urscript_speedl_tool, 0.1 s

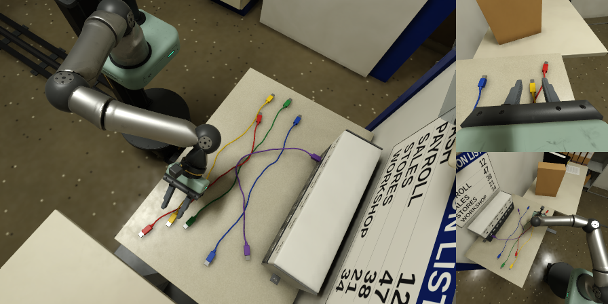R -131 723 129, -42 59 -69, -85 0 52, 41. Base. Camera 1569, 3 92 39, 100 -3 0

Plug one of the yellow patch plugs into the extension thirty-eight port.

speedl(in_tool([-0.017, -0.003, 0.030, 0.00, 0.00, 0.00]), a=5)
rq_move(169)
set_base([0.000, 0.000, 0.00])
